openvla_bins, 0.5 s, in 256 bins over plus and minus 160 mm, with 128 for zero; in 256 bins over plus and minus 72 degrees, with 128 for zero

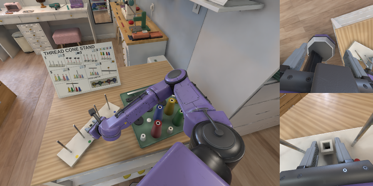R -255 176 655, -67 14 73, 50 -64 58, 42. L -459 268 316, 0 67 74, 23 -72 65, 94. Base. Camera 641, 0 -67 -74

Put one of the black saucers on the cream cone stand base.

163 103 89 127 125 122 130 128 128 128 128 128 128 255 128 128 128
